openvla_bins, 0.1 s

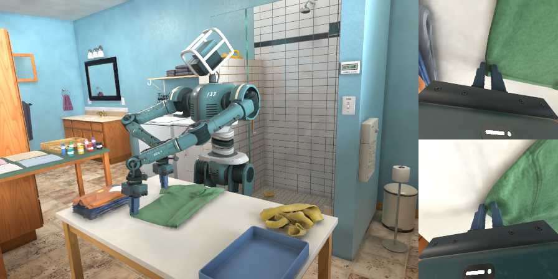R -236 245 1496, 6 98 19, 79 7 -61, 14. L -322 307 1213, -3 100 6, 86 6 -50, 14. Base. Camera 1382, -5 -98 -20

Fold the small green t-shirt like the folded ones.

129 128 127 128 128 128 33 129 128 127 128 128 128 32 128 128 128
